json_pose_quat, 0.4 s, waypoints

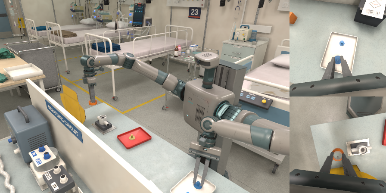R 677 -409 147, 0 -1 -100, 9 100 -1, 35. L 466 380 30, 35 24 -91, 56 -83 0, 21. Base. Camera 996 792 755, -47 -77 -44, -86 52 1
{"right": {"position": [0.677, -0.409, 0.147], "rotation": [0.001, -0.044, -0.999, 0.005], "gripper": 0.035}, "left": {"position": [0.466, 0.380, 0.030], "rotation": [0.063, -0.933, -0.289, -0.207], "gripper": 0.021}, "base": [0.000, 0.000, 0.000]}

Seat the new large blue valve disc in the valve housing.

{"right": {"position": [0.677, -0.408, 0.147], "rotation": [0.001, -0.044, -0.999, 0.004], "gripper": 0.029}, "left": {"position": [0.466, 0.380, 0.039], "gripper": 0.008}}
